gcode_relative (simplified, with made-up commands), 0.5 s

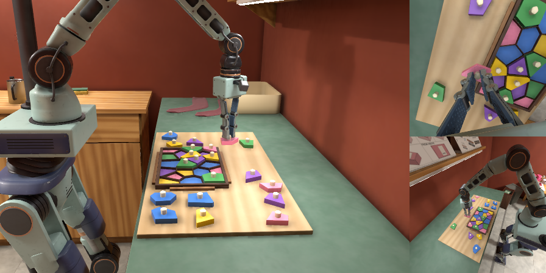R 536 105 111, 1 0 -100, -79 -61 -1, 14. Base. Camera 386 -1007 477, 6 94 -32, 100 -6 2

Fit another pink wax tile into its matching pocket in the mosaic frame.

G91 G1 X-106.6 Y31.1 Z0.3 A-0.1 B0.0 C-0.5 S8.9
